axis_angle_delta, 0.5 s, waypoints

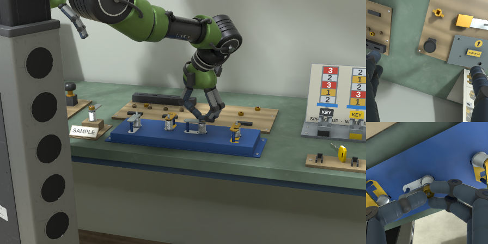R 293 -199 54, 1 -4 -100, 9 -100 4, 2, tips 0 -9 126, 12 12 132, -12 8 130. L 243 297 215, 8 -12 -99, -57 81 -15, 126, tips 0 75 145, 12 -74 147, -12 -74 147. Base. Camera -737 -1037 552, 70 62 -35, 65 -76 -1

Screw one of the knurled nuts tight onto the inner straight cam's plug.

right position: 0.1 0.1 -0.1; rotation: 0.01 0.00 -1.00 46.9; gripper: 0.0; thumb: 0.0 0.8 -0.4; index: 0.0 -1.4 -0.9; middle: 0.0 -0.8 -0.5
left position: -0.1 0.0 0.0
base: 0.0 0.0 0.0
